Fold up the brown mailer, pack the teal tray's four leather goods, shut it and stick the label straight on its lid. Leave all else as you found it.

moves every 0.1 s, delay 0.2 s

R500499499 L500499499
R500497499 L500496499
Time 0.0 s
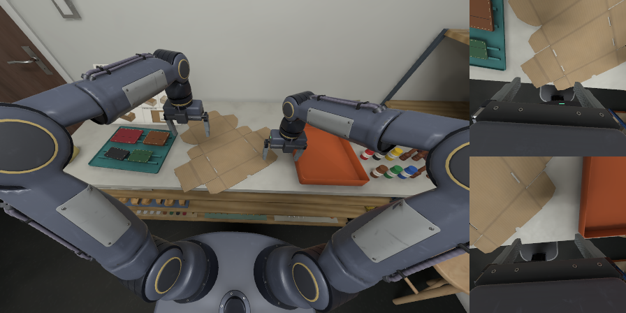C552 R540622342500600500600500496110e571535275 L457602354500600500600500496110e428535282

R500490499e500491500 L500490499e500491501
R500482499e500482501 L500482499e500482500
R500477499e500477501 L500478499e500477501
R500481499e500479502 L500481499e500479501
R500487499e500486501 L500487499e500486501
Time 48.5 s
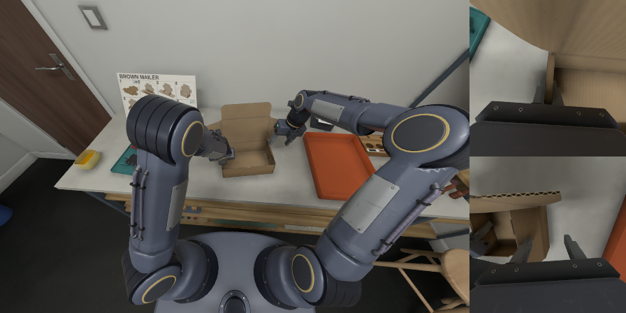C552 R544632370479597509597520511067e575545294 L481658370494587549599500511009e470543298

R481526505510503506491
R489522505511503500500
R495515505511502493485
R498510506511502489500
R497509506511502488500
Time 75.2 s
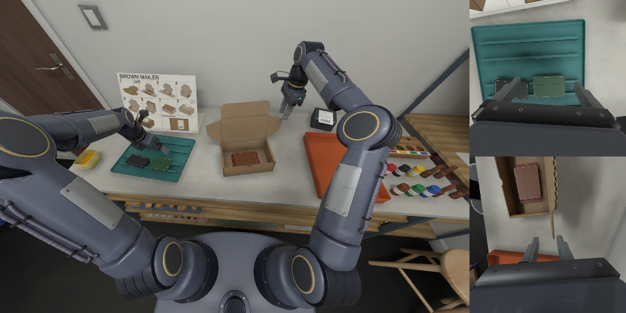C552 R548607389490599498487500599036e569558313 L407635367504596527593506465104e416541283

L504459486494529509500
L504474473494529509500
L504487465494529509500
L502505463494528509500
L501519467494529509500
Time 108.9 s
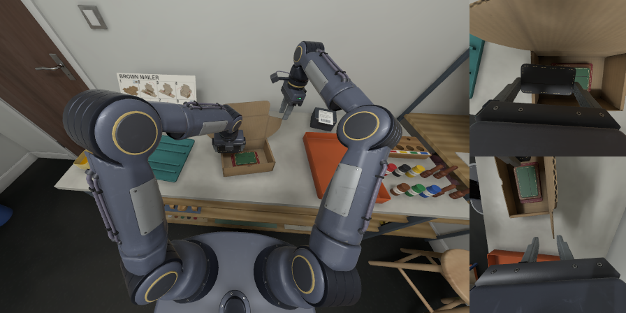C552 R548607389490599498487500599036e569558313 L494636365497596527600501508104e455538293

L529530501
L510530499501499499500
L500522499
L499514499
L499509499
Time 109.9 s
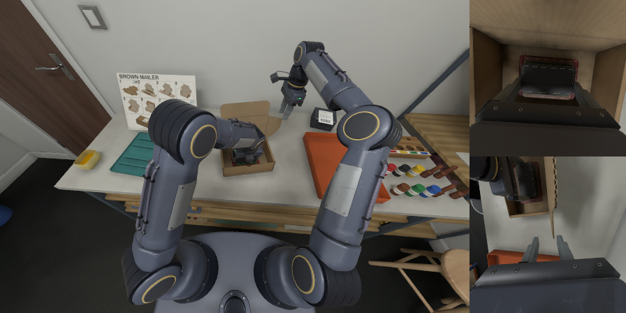C552 R548607389490599498487500599036e568558313 L510654366496595529599500514104e475547300

hold
L499499500
hold
hold
L499499499
hold
L499499499500500500510
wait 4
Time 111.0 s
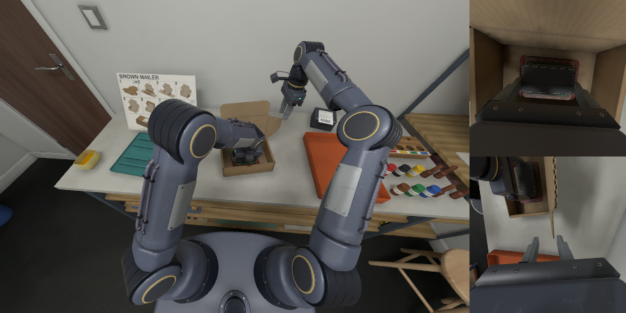C552 R548607389490599498487500599036e568558313 L510654366496596529599500514104e475547301

hold
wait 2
R498499503 L499483499
R496499506500499500500 L499467499
R496500505 L500458499
R498500501 L497460497500501500460
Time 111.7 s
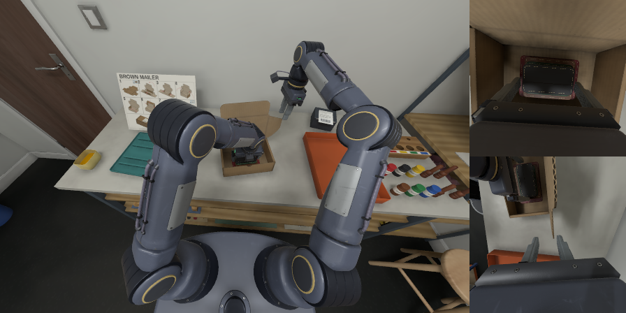C552 R548607389490599498487500599036e568559313 L510652366496596529599500514110e474547300

L482467491499506501460
L465474484499511501460
L451483482498515501460
L446489484498518502460
L444492486497520502463
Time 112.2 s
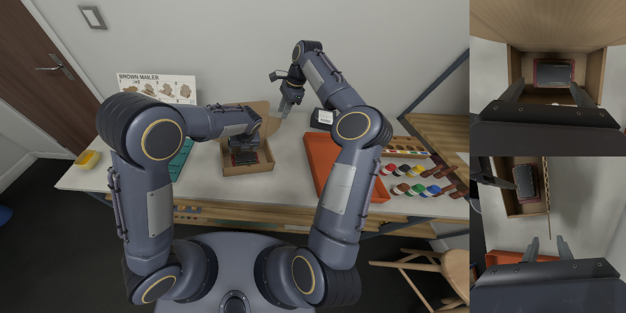C552 R547607391490599498486500599036e567560315 L503633362498596529600501506087e461538292

L445491486497522502500
L455487490497525502500
L468483495497528503500
L480480499496530503500
L488479501496530503500
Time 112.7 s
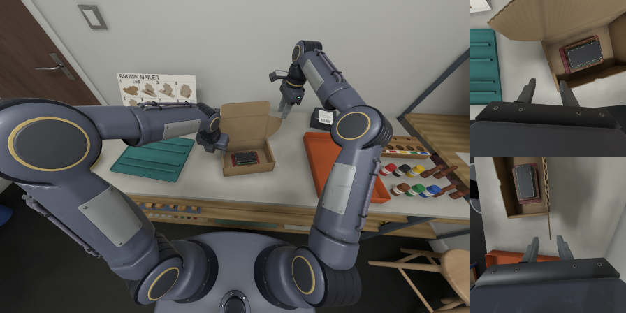C552 R548607391490599498486500599036e567560315 L476628355505597524595503469041e437534282

L493479503497531503500
L496477504497532503500
L497478505497532503500
L497478506496531503500
L496479511496530503500
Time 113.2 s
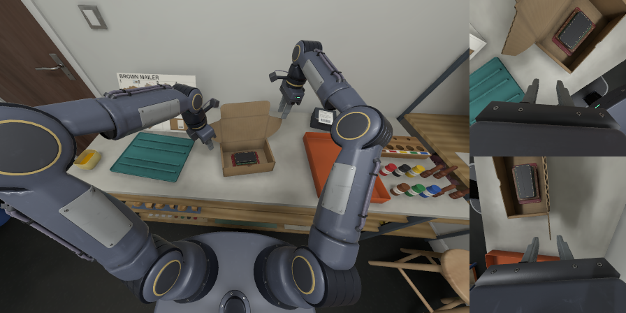C552 R548607391490599498486500599036e567560315 L470617356511598514564504424036e430535281

L496480519497529502500
L496487534498522502500
L497493546499513501500
L498499544
L498501534
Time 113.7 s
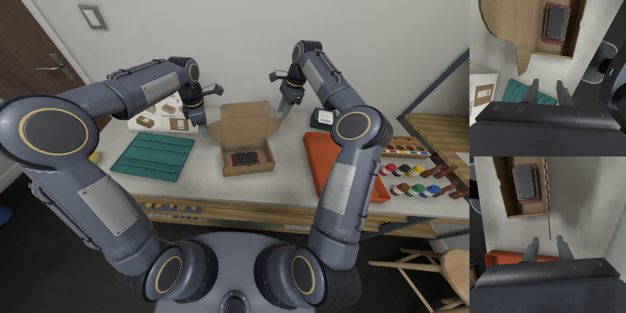C552 R548607391490599498486500599036e567560315 L468607366511599502518500402036e432539292

L499501517
hold
L500499499
hold
hold
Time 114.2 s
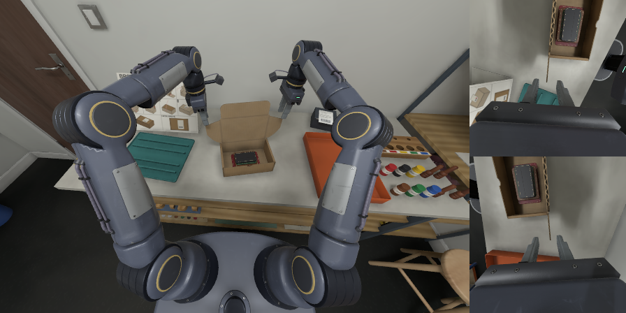C552 R547607391490599498486500599036e567560315 L467607380511599501514500401036e436545304

hold
R500499499
L501499499
R499499500
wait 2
R500499498
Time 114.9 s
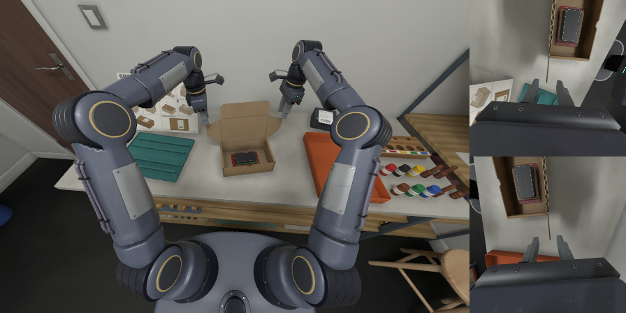C552 R547607391490599498486500599036e567560315 L467607380510599502514500401036e436545304

R500504498501500500500 L500504499
R500512498 L502512498501500500500
R499519499502499501500 L503519497
R498520499 L503521498
R498518499 L502519499501500500500
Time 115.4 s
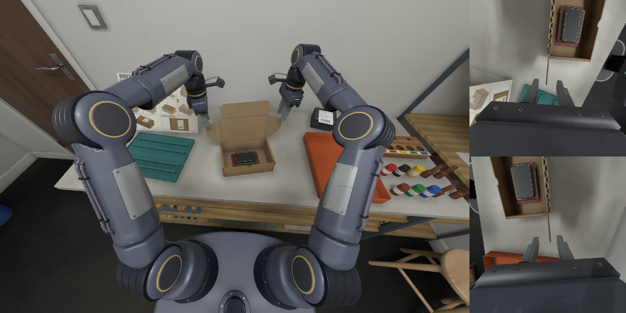C552 R547611391490599499486500599036e568560315 L468610380510599502514501401036e436545304

R498514499 L501514500
R499509499 L501508500
L500503499
hold
hold
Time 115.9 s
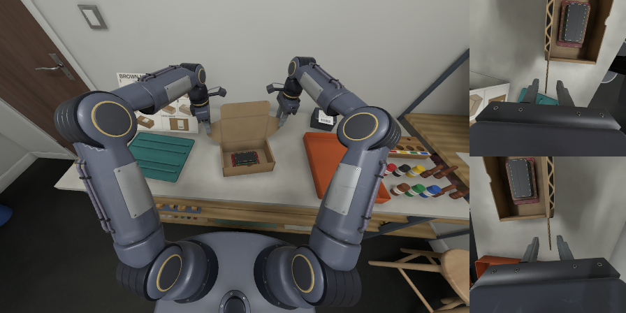C552 R546618391489599500485498599036e570560314 L469618380510599503514502401036e436546305

R500500499500500500464 L500499499500500500464
hold
hold
hold
hold
hold
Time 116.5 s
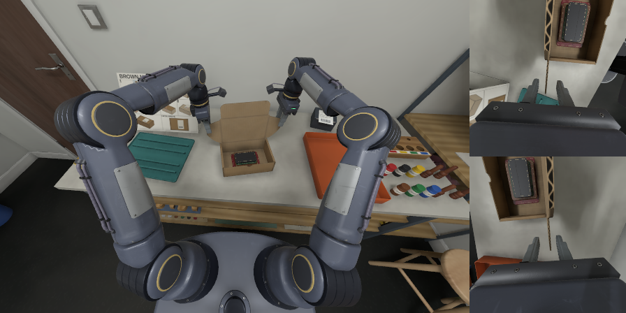C552 R547618391489599500485498599026e570560314 L468618380510599503514501401030e436546305

hold
hold
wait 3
L500500499e494505504
Le486508507
Le483510508
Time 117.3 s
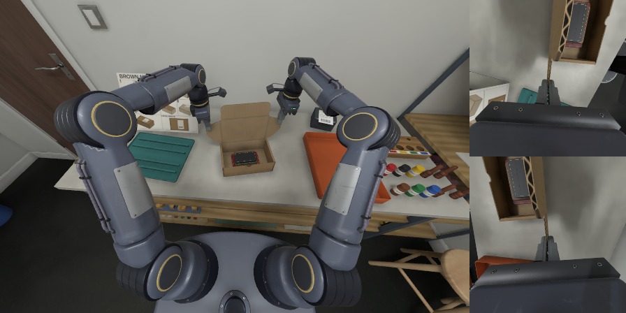C552 R547618391489599500486499599002e570560314 L468618380510599503514501401002e436546305

Le483511509
Le483512509
Le484513510
Le484514510
L500500499500500500500e485516510
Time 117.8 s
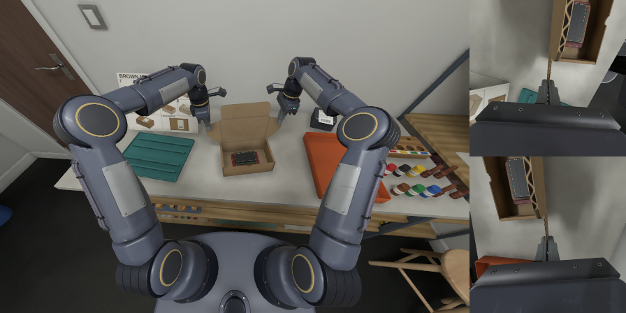C552 R547618391489599500486499599002e570560314 L469618380510599503514502401002e428550308

Le485517511
Le485518511
Le489514509
Re492497500
Re487494499
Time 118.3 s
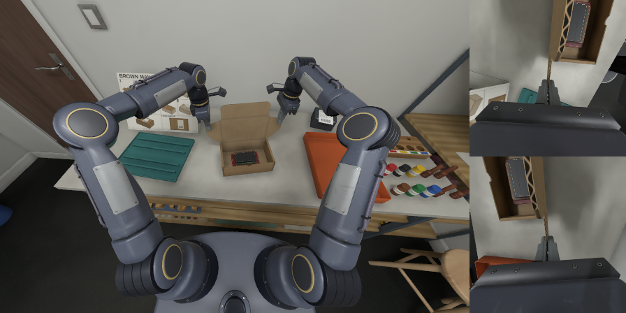C552 R547618391489599500486499599002e570560314 L468618380510599503514502401002e420557312

Re485494499
Re486495500
Re486495500
R499499498500502499500e486495499 L500500498500499500500
R500499494500511500500e491492494 L501500494500489500500
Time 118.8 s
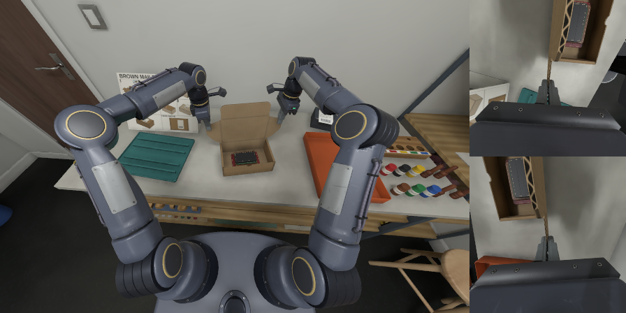C552 R547618391489599500486498599002e565557313 L468618380510599503514502401002e418559313

R500499489500521500500 L503500490500478500500
R499499486500527500500 L505500487500472500500
R498499486500529500500 L506500487500471500500
R496499487499530500500 L507500488500471500500
R495499487499530500500 L508500489499470500500
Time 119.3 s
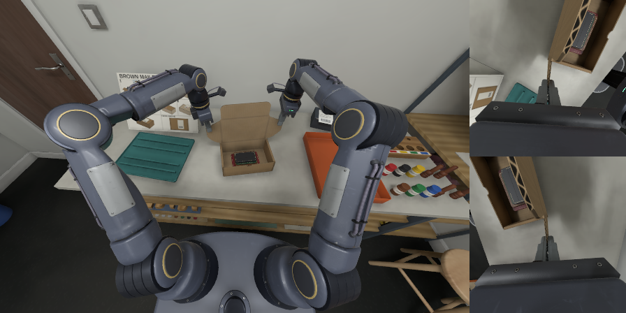C552 R547618388489599503510498599002e562552308 L469618377509599506539502408002e418555309

R493499487499530500500 L509500490499470500500e507493496
R492499487500529500500 L510500490500471500500e507494497
R491499489500528500500 L511500491500471500500
R490499489499528500500 L512500492500471500500
R489499490499529500500 L513500494500470500500
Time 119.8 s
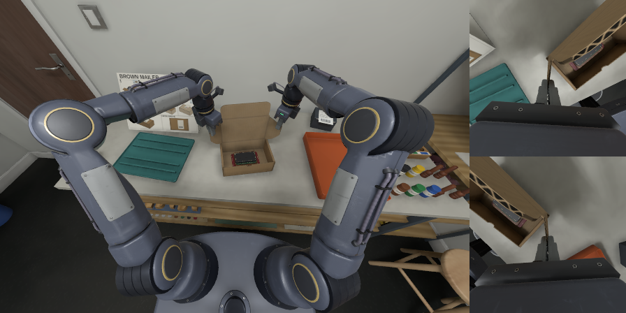C552 R544618382491599508560499580002e559545300 L473618372506599510580501439002e421550305

R488499491499529500500 L513500495500471499500
R488499493499529500500 L513500497500472499500
R487499494499529501500 L513500498500471500500
R487499495500529501500 L513500499500471500500
R487500496501527501500 L513500499501472500500
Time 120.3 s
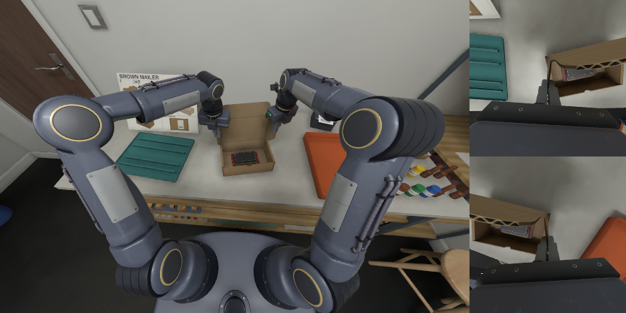C552 R539618378496599511592499540002e554541296 L479618369501599512599500487002e428547304

R492504491509518502500 L509505493509481500500
R499509484518507503500 L505510485519493502500
R502513479524500503500 L503514480524499504500
R503516480525499503500 L502517481525500504500e501486474
R502518484525500503500 L502518483526500504500e506489482
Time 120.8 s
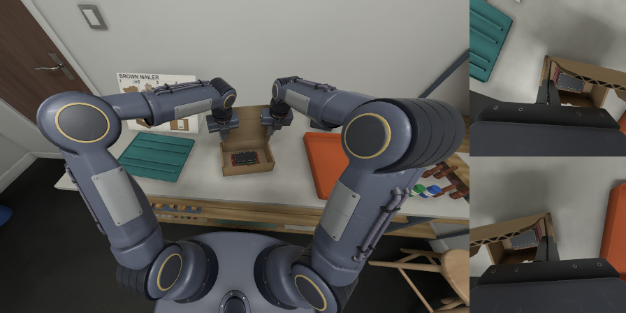C552 R535621374498597525600501503002e552536286 L485620367495597524597498525002e433543300

R502519485524500503500 L501519484525500504500e513492490
R501521486523500504500 L501520486524500504500
R499522487523500504500e443501501 L501521488524499504500
R499522489523500504500e437510518 L500522491524499503500
R500522492523500503500e450519537 L501522494524499503500e540517533
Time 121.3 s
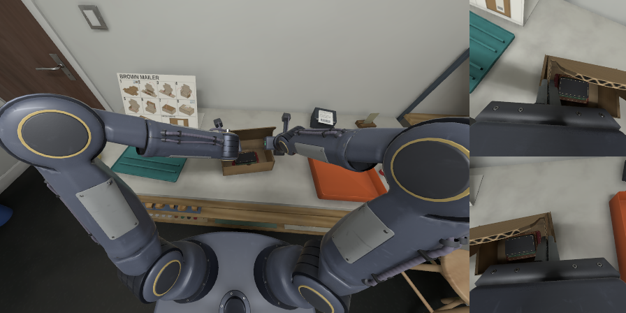C552 R536630366492575566600506506002e551531272 L486630359489576564597494522002e437538292

R501515496516499501500e473517535 L502515496517500502500e531517529
R501507497
R500501499 L501500499
hold
R500500499500500500520 L501499500501500500500
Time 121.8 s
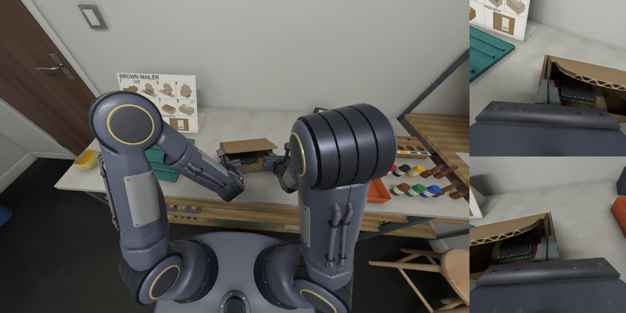C552 R536639362489550586599508508002e529538283 L486639355487551585598491520002e452543302

hold
hold
L500499500
L500499500
hold
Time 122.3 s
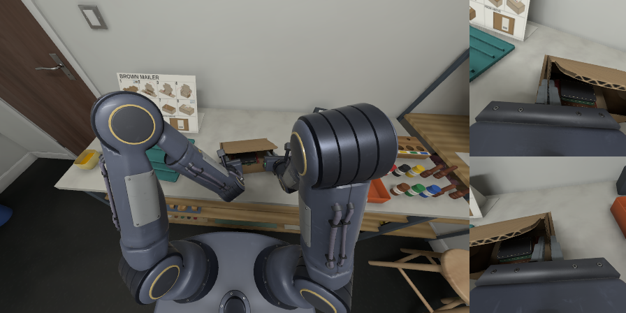C552 R537639362489550586599508508019e529538284 L486639355487550585598491520002e452543302

hold
R500497496
R500493490500499500500
R505487483
R512483478
R523484484
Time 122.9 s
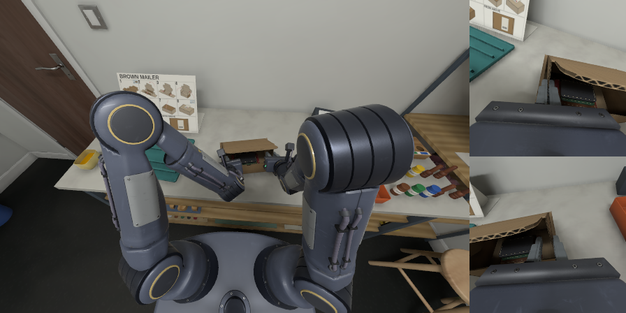C552 R537637360488550586599508509022e531536282 L486639355487551585598491520002e452543302

R533488495
R528493502
R514496502
hold
R499499499
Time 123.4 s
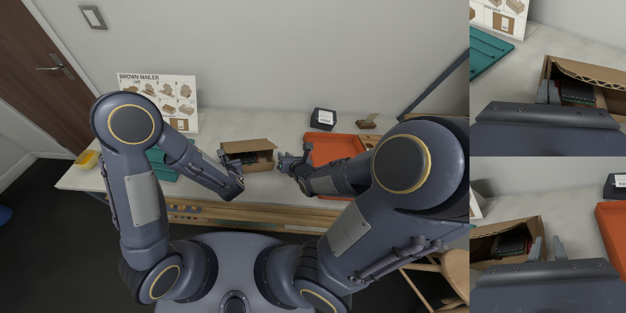C552 R548631356488550586599508509022e549531272 L486639356487551585598491520002e452543302

hold
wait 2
R500500500499500500500
R500502502498499499500
R499504504496498497500e505501502
R499507505494498495500e509501502
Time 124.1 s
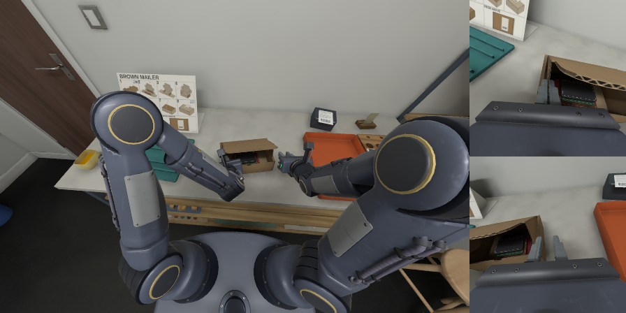C552 R549631356488550586599508509022e549531271 L486639356487551585598491520002e452543302

R500507507492497494500e513501501
R499506508490496494500e516501501
R499504509489495493500e519501500
R499501508488494492500e521502499
R500497507488493491500
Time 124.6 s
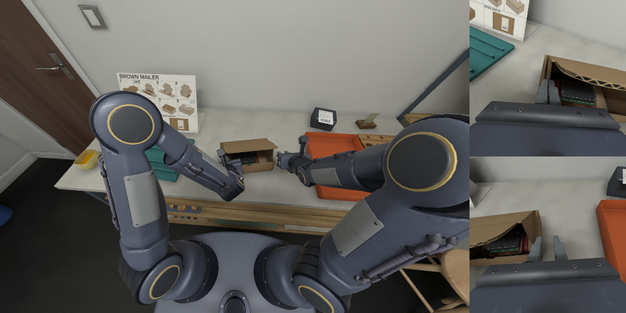C552 R548634359489561578599501513022e554532272 L486638355487551585598491520002e452543302

R501491506488492492500
R502485504488492492500
R504480502489492492500
R503475499489491492500
R504472496489491493500
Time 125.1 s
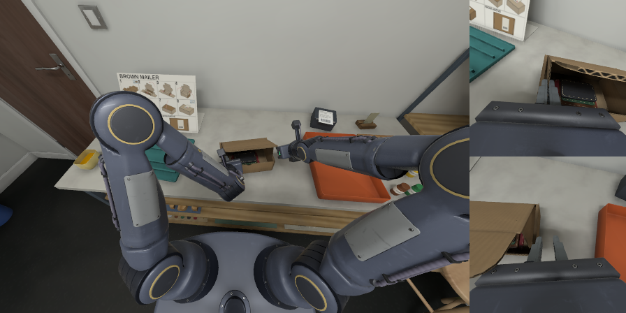C552 R549632363490578562596491527022e566533271 L486638356486551585598492521002e452543302

R505469493490492494500e513502490
R505470491491492494500e513502490
R507471490492493494500e511502491
R505473489493493495500e507501492
R504476489495495497500e505501492
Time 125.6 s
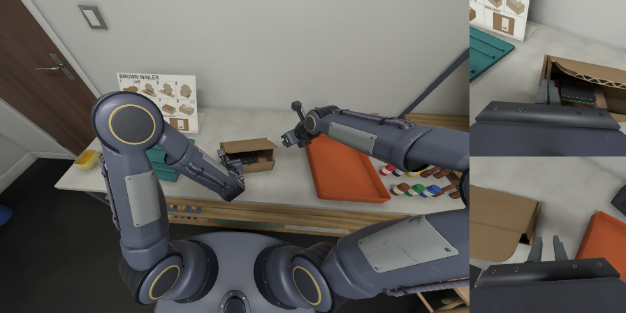C552 R551618362492588546589485543022e573534265 L486639356487551585598492520002e452543302

R503482491496496498500e504500494
R502487493497497498500
R501493496
hold
hold
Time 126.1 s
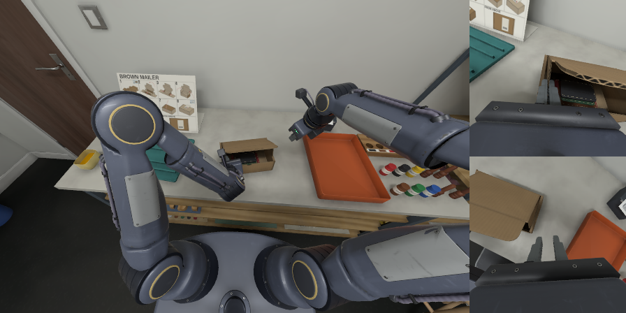C552 R554607357494593537584484552022e576534261 L486639356487551585598492520002e452543302

hold
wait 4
R491500498497483495478
R483501498494467491500
R479501498492459489500
R480501497491459489500
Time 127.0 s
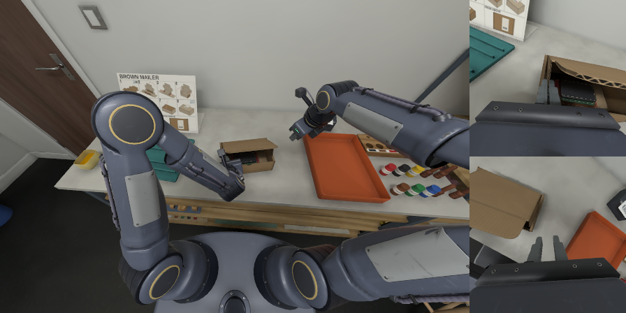C552 R553607357493593535579483560022e576534262 L486639356487551585598492520002e452543302

R480501496491458488500
R478502496492459489500
R471504494493463490500
R466507492494470492500 L499499499501500500520
R467509491497482495500
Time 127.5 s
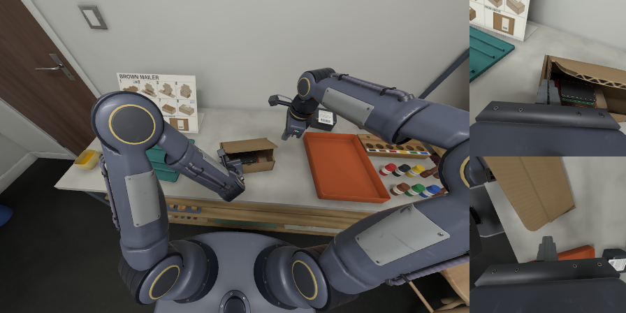C552 R542608355494599515514486598000e573536274 L486639355487551585598492520002e452543302

R473510491
R485511490
R495512490 L501499500500500499500
R500508493
L500499498
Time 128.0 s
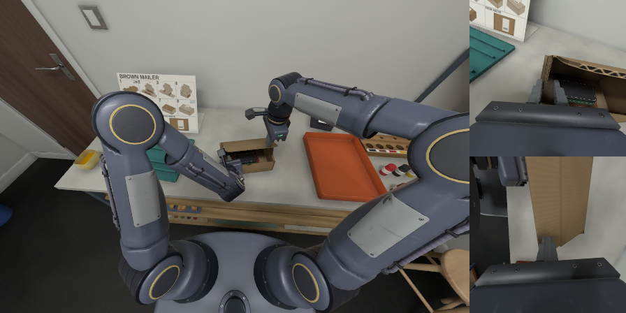C552 R529612351499600509484491598000e569536281 L486639355486550585598492520022e452543302

L500496492500499500500
R500501498 L500491486
R501508493 L497486478
R501516488 L490483474
R502521486 L478485479
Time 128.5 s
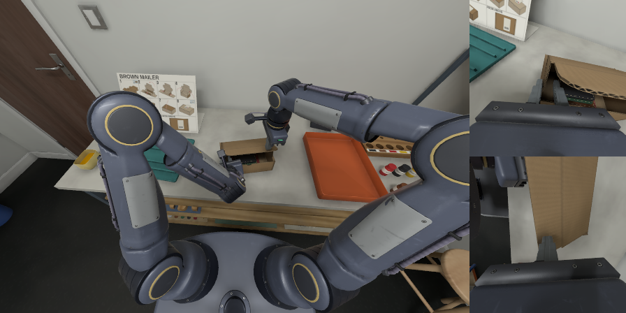C552 R529615350498600509485491598000e569536280 L486637353486551585597491521022e452542300

R502523488 L469489489500499500500
R501523490 L477495496
R501524490 L490498498
R502524491
R502525492 L500499499
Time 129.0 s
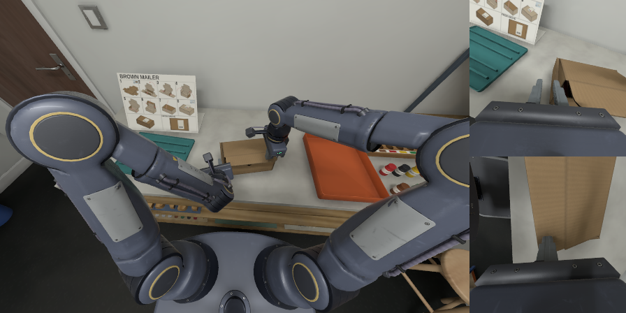C552 R530625345499600509485491598000e570536279 L477631345486550585597491522022e442536290

R501525494
R500523495
R500514497
R500505498
hold
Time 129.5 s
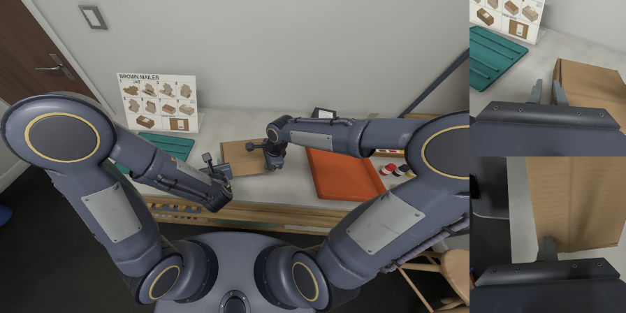C552 R530638341499600509485491598000e569537282 L476631345485551585597491522022e442536290

hold
hold
L497500500499499501500
L493502502497498503500
L489503503495496505500
L485505503492494507500
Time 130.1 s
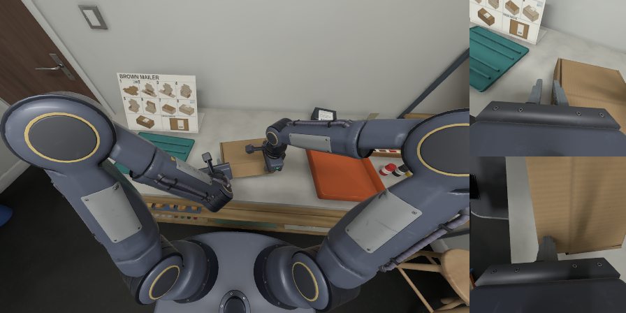C552 R530639341498600509485491598000e569537283 L476631345484551584597493523022e442536290

L482507503489493508500
L479508503486492508500
L478509502484492507500
L480510501482493506500
L482511499479494504500
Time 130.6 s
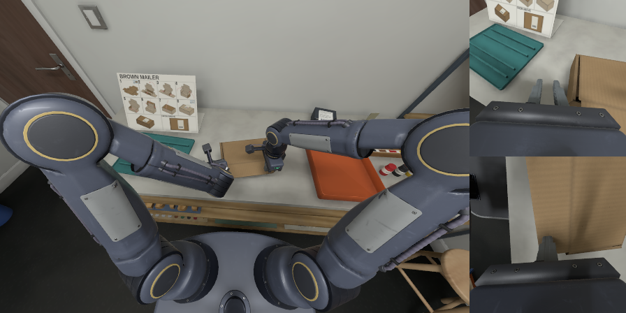C552 R530639341499600509485491598000e569537283 L467635347468563571594510533022e440537290

L486509499478496500500e492501499
L490507500478497497500e492501498
L496505502479499494500e492501499
L500503504481501490500e491502500
L504499507484503487500e491501499
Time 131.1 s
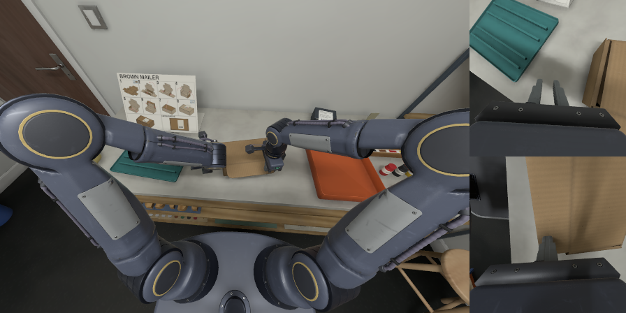C552 R530639341499600509485491598000e569537283 L460640347462583540591525534022e436537290

L506496511487505486500e492501499
L508493515490506485500e493501499
L509489518494506484500e493501499
L508487520498506485500e493501499
L506486521500506486500e494501499
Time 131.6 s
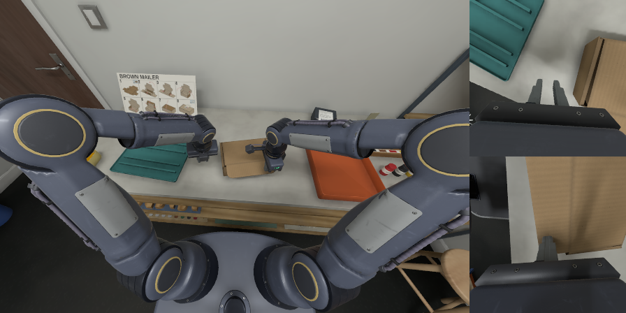C552 R530639341499600509485491598000e569537283 L462638353486597520597509523022e431538289

L504485520502505488500e495501499
L503486517503504490500e496501499
L502488514503504492500e497501500
L501491511502503494500e498501500
L500494506
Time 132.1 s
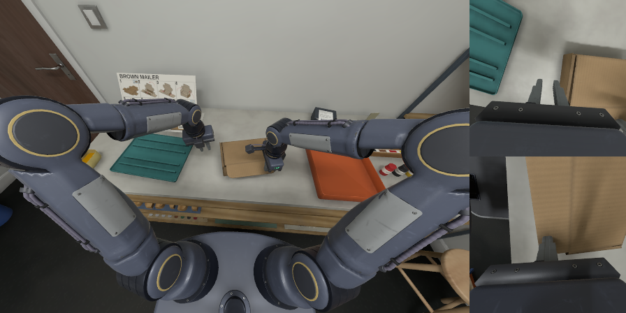C552 R530639341499600509485491598000e569537283 L465631364510597521598487514022e429538289

L500497502501500499500
L501499499
hold
hold
R500508498 L509506521495501493540
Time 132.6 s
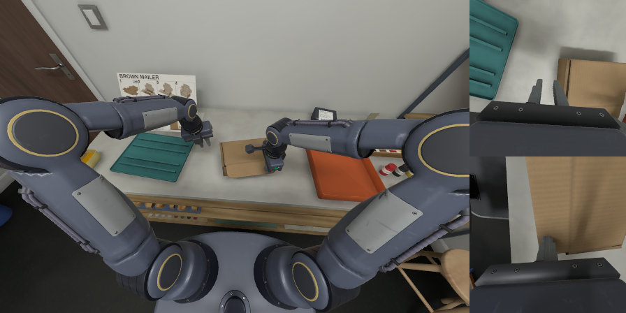C552 R530639341499600509485491598000e569537283 L465629366514596523598483512022e428538288

R500516498500501500500 L519512544490502486540
R500520501 L525516556488503482540
R500516504 L529515552489503483540
R500513505 L540516539492502487527
R500512505 L550518526495501492500
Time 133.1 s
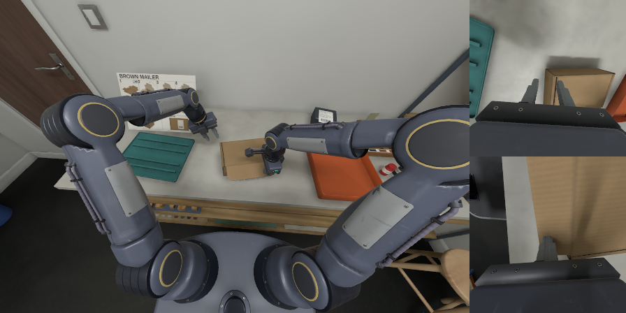C552 R530645341499600509485491599000e568538285 L473634383533594509593466512045e429548305

R500508504 L558517515498500496500
R501501501 L561517508
R501485497 L563517502
R501469494 L560517498
R500459497 L548513494
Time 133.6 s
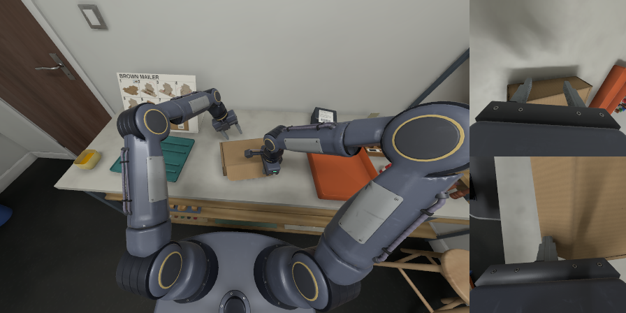C552 R530647342499600508485491599000e567540289 L500643394542591502590458514064e441565324

R499459501499500500540 L535509492
R498470508493500499540 L517504494
R498482513488500498540
R498491516490500498540 L499500500
R497493515495500499540
